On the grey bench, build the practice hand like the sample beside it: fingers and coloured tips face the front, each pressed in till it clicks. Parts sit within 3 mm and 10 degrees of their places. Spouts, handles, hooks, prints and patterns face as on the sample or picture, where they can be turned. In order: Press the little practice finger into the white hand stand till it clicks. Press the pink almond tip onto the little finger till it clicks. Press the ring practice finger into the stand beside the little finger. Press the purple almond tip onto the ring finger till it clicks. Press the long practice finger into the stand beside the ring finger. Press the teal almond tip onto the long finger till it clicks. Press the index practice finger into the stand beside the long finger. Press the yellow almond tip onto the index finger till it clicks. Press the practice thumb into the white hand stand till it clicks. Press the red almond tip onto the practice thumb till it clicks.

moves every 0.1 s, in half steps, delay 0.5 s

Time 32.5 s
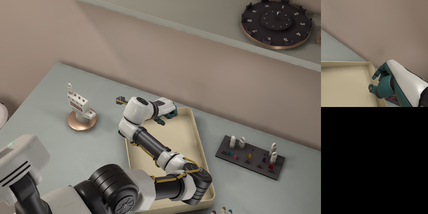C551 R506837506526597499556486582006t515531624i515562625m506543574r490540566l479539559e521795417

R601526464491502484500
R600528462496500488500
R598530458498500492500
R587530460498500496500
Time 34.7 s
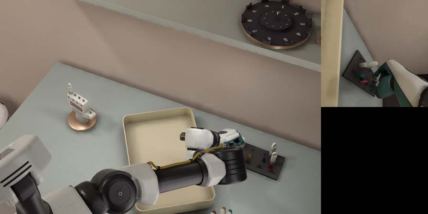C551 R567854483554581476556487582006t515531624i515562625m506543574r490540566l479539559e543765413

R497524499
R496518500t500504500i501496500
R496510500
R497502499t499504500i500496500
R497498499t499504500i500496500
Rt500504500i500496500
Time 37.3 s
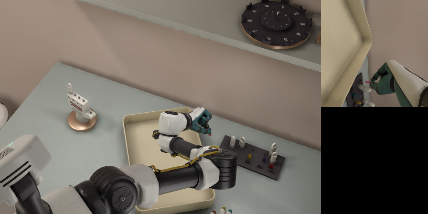C551 R540841501573567490506508599000t515540624i516553626m506543565r490541559l478541553e538774416

R395470529483444507500
R395472525485444510500
R393472521486444512500
R395472516489444513500
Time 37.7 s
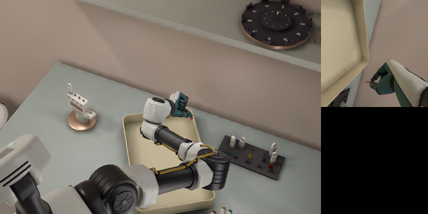C551 R522832512578562509471523593000t515540624i516553626m506544565r490542558l478542552e533780419

R396472513490444515500
R397470512492444515500
R399466511492444515500
R406466512494444514500
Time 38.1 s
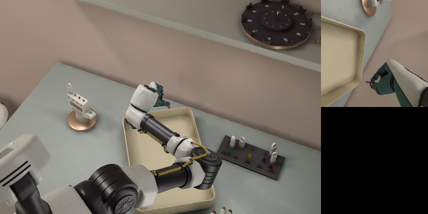C551 R500826520567568529437531571000t515540624i516553626m506544565r490542558l478542552e527784423

R412464513494442514500
R423466517494442514500
R436468521495442512500
R451474522494442510500
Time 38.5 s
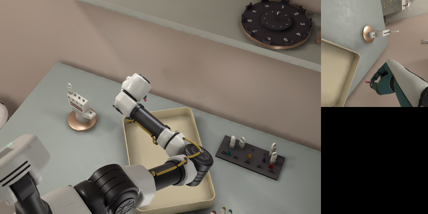C551 R479821524545576546412528539000t515540624i516553626m506544565r490542558l478542552e520787428

R460478519491444509500
R468480513490444510500
R469480505488442511500
R469480497489446513500
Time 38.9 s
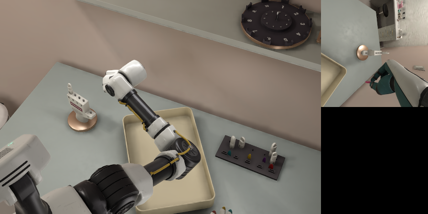C551 R460815527517581556402520501000t515540624i516553626m506544565r490542558l478542552e511788435

R465480489492450515500
R465482489494462514500
R465482494497474511500
R471486497498486505500
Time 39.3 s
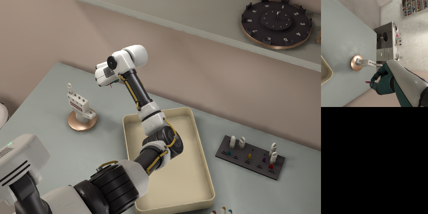C551 R450811531490585552408512462000t515540624i516553626m506544565r490542558l478542552e498785444

hold
hold
hold
hold
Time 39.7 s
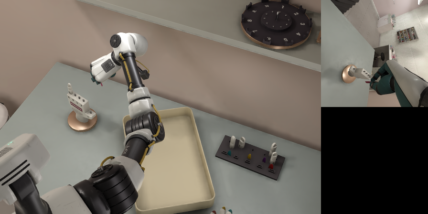C551 R443808530465585539426500433000t515540624i516553626m506544565r490542558l478542552e485778453

hold
R500498496
R502498495
hold
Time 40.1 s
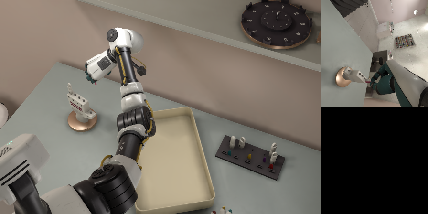C551 R439807530461585536430498428000t515540624i516553626m506544565r490542558l478542552e480776455

R502496495
hold
hold
B500500501
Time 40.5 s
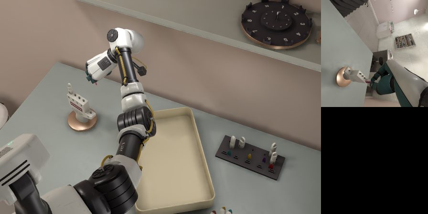C551 R439807530461585536430498429000t515540624i516553626m506544565r490542558l478542552e481776455

B503500511
B508499528
B512499543
B512499546
B511499540
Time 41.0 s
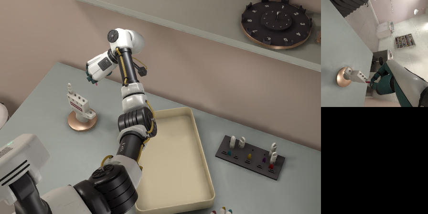C551 R439807530461585536430498429000t515540624i516553626m506544565r490542558l478542552e481776455

B506499523
hold
hold
hold
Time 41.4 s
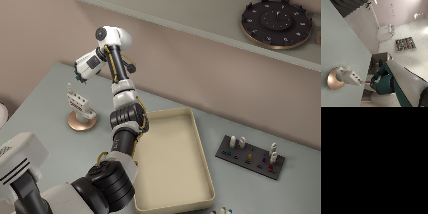C551 R425807532458584533435498424000t515540624i516553626m506544565r490542558l478542552e472776460

hold
hold
hold
hold
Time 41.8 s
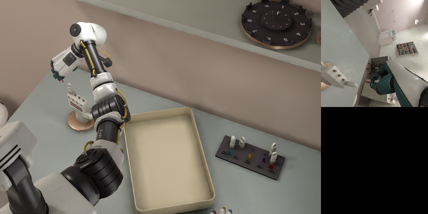C551 R408808534456585529442498419000t515540624i516553626m506544565r490542558l478542552e462776465

hold
hold
hold
R500498496
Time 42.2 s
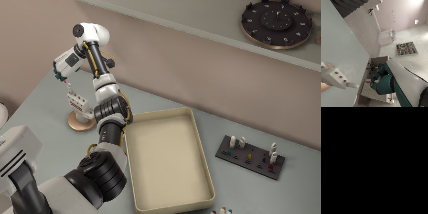C551 R410807533456585530441498419000t515540624i516553626m506544565r490542558l478542552e462776465

R506508499504500503500
R512520501506498506500
R514526501507498505500
R512524501505498504500
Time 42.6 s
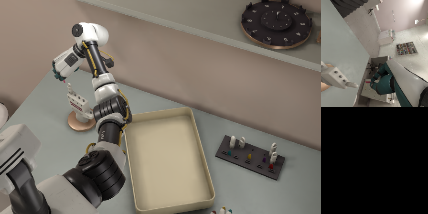C551 R409807533456585530441498419000t515540624i516553626m506544565r490542558l478542552e462776465

R507512501504500503500
hold
R500496496
hold
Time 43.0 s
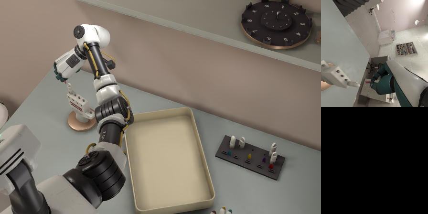C551 R411809534454583531442498419000t515540624i516553626m506544565r490542558l478542552e464777465

hold
hold
R501496497t502507498i501492497r500501499
R502500499t502508498m500501499
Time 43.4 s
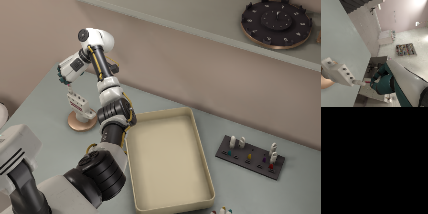C551 R412813535452581533442499418000t515540624i516553626m506544565r490542558l478542552e465778464

R503504501r500501499l500500499
R503506501500498500500r500501499
R502506499
R502506499497500504500
R502508499492500507500
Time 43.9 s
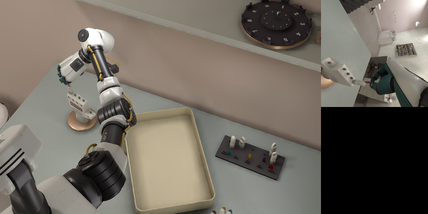C551 R412813535452581533442499418000t515540624i517552625m506544565r490542557l478542552e465778464

R502508499489500508500
R501502497492500507500
hold
R502498495
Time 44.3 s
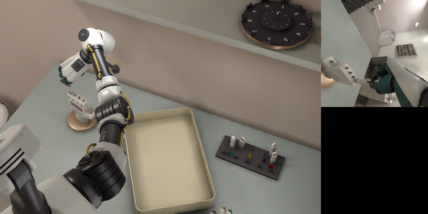C551 R412815536452581532443499418000t515540624i516552625m506545564r490543556l478542551e463777465

hold
hold
R502504495t502512496i502488495m500500499
R501508493t502513495i502486494
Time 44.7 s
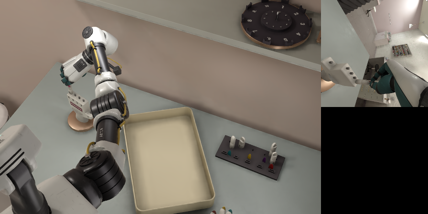C551 R413817536448581528443491418000t515540624i516552626m506545564r490543556l478542551e460772467

R501510493t503513495i503486494
hold
hold
R500508496i501485494r499500499
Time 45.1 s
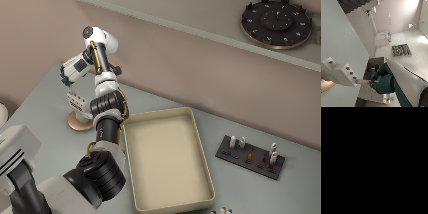C551 R413817536448581528443491418000t515541624i516553626m506545564r490543556l478542551e460772467

hold
hold
Rt506511496i503485494
R500508496t507515494i504481491
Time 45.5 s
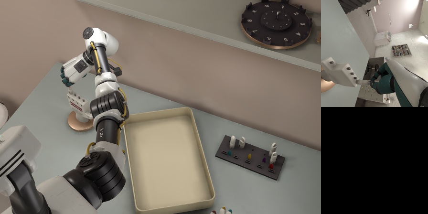C551 R413817536447580528443491418000t514542624i518553626m506545563r490543556l478542551e460772467

R500512496t507516494i504480491
R500514496
Rt507517493
R500514496
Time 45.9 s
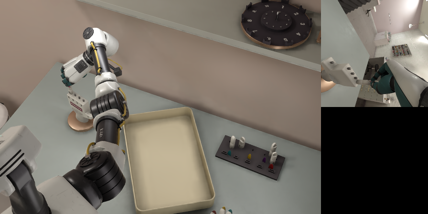C551 R413818536447580528443491418000t513542624i516553626m506545563r489543556l478542551e460772467

hold
hold
R497500495t506512496i503485494
R497490495t502504499i501495498
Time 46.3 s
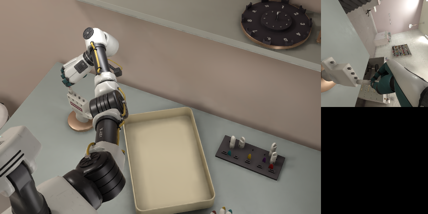C551 R413818536447580528443491418000t513542623i516553625m506545563r489543556l478542551e459771467

R498490496t500499500i500501500
Rt499497500i499503500
Rt499495500i499505500
Rt500492500i499506499m500498503r500498503l501498502
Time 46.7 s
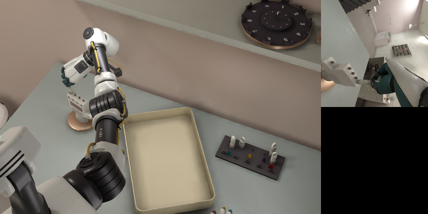C551 R413818536447580528443491418000t513543623i516553625m506545563r489543556l478542551e459771467

Rt501494501i499505500m500499503r501497504l500499503
Rm500499507r500498507l501498506
Rm500500505
R501494493t501500500r500499503l500500503
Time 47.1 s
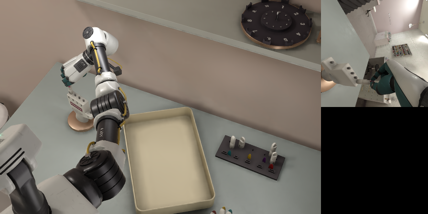C551 R413817537448581528443491418000t513540624i516556626m506545563r489543556l478542551e460772467

Rm500500502r500500502l500500502
Rm500500502r500500502
Rm500500502
Rm500500502r500500501l501500501
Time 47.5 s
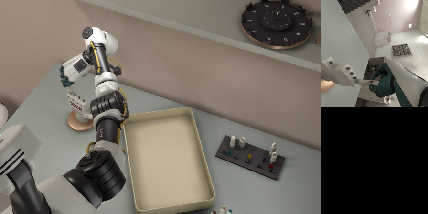C551 R413817536448581528443491418004t514533625i515561626m506543568r490540562l478539556e460772467

Rm500500502r500500501
R503486494m500500502
R509470495500504496500
R519468501499514489500
R531482506498528480500
R537502510498540476500t501492500i500507500
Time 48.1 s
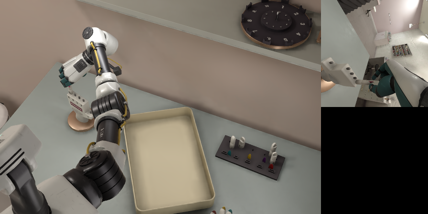C551 R413817536448581528443491418004t515533625i515561626m507543572r490540565l478539559e461773467

R538514511500546475500
R539520509501550477500t500493500
R539522504502554478500
R538520498504554482500
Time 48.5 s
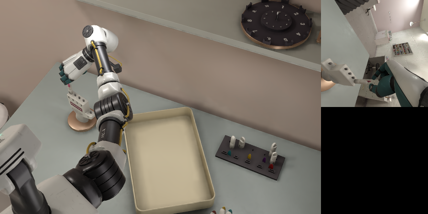C551 R414813537452583529440493421004t515533625i515561626m507543574r490540566l479539560e464774466

R539518493506554486500
R543518486505556488500
R549520481505556488500
R554518478505556488500
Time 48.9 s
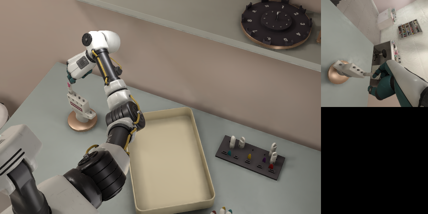C551 R423816540477589540418505442015t515526625i515568626m507544574r490540566l479539560e473781462

R563518477505556488500
R573518479505556488500
R584518482506554486500
R590518486506554486500
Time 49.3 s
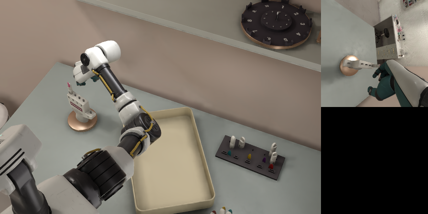C551 R432821540504589546404516477016t515525625i515568626m507544574r490540566l479539560e485787455

R594516488505554484500
R598516488507556483500
R601516489508556485500
R604518487509556486500
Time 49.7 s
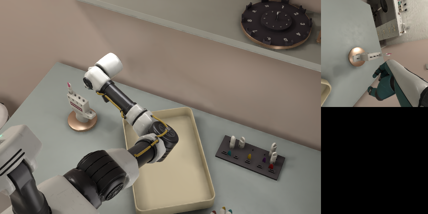C551 R446825536529586542404524516016t515525625i515568626m507544574r490540566l479539560e498788448

R606518486509556486500
R607520483508556489500
R607520483509556491500
R607522479509556491500
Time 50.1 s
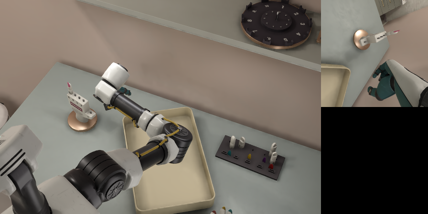C551 R466829533552580530420532551016t515525625i515568626m507544574r490540566l479539560e508784444

R605524475508556493500
R605524471509556495500
R604524469511556494500
R604522465512556493500
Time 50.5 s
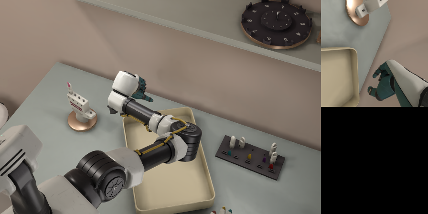C551 R488833530567574511448534578016t515525625i515568626m507544574r490540566l479539560e516778442

R603520463513556495500
R603514460515556494500
R602512457515554494500
R601506455517554493500
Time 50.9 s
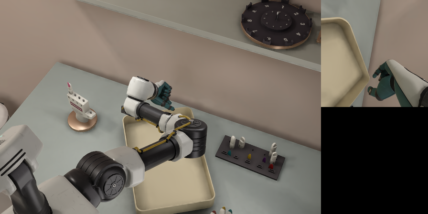C551 R510839525570571489484531594016t515525625i515568626m507544574r490540566l479539560e520772441

R601504452519554492500
R595500453519550490500
R586500453519544490500
R569502459515532490500
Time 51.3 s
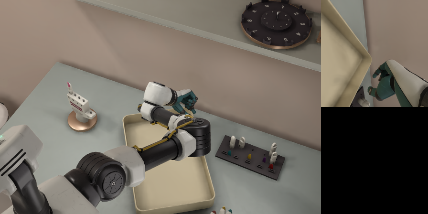C551 R531844517564570468523522595016t515525625i515568626m507544574r490540566l479539560e522770440

R547504465510520493500
R526504472
R509498486502504499500
hold
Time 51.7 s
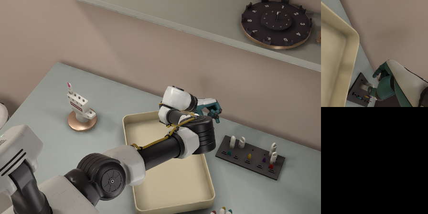C551 R551846508553572455557509582016t515525625i515568626m507544574r490540566l479539560e524766439

R495494498500500500500
hold
hold
hold
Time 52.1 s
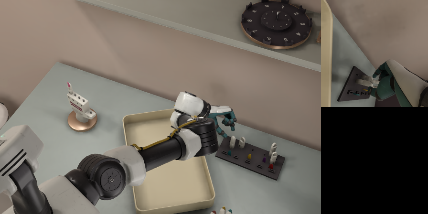C551 R562848501549573453570500572016t515525625i515568626m507544574r490540566l479539560e526766437

hold
R495492498
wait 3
R505504488
R515514481
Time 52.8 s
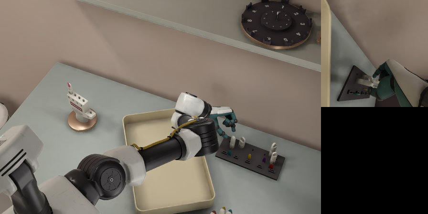C551 R562848501549573452570500571016t515525625i515568626m507544574r490540566l479539560e526766437

R517520477
R513516482t500506500i500495500
R505510488
Rt500506500i500494500
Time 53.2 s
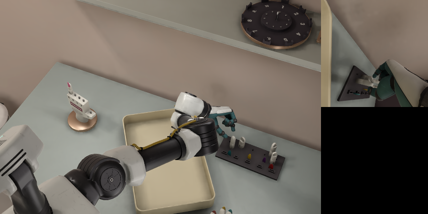C551 R562848501549573452570500572016t515525625i515568626m507544574r490540566l479539560e526766437

R498496496t500505500i500494500
Rt500505500i500494500
Rt500505500i501494500
Rt501504499i501495499
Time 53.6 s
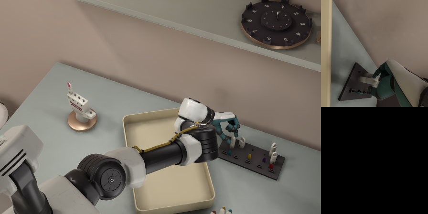C551 R565853498548573452570500571012t515528625i515566626m507543574r490540566l479539560e526770434

Rt501508497i502492497m500500498r500501498l500500498
Rt501512496i502488495m500500497r500500497
Rt501512496m500500497r500500497l501500497
R493486504499498498500t501513496i501488496m500500497r500500497
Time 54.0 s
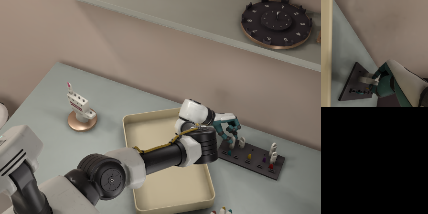C551 R565853498549573452570500572005t515532625i515560626m507543574r490540566l479539560e526771434

R487470514496494497500m500500497r500500497l501501498
R471458527489484497500m500500497r500500497l500500498
R451454536478472494500
R433456541470462491500m500500497r500501497l500500498
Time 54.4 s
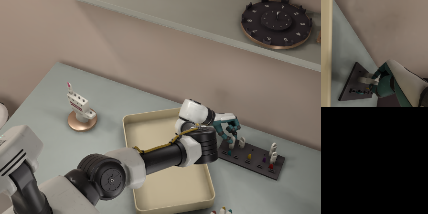C551 R565853498549573452570500572003t515533625i516559625m507544572r490540564l479539558e526771434

R423458542467456490500
R416458543467452490500t502512496m500500497r500501498l500501498
R411458541469450489500
R406458541470450491500m500500497r500501498l500501498
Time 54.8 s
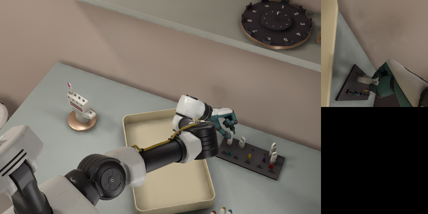C551 R562848501553570453564503576003t515533624i516559626m507544568r490540560l479540555e526768436

R399458541469450494500
R396460538471450497500
R393464537470450500500m500501499r499502499l500501500
R393468533472448504500
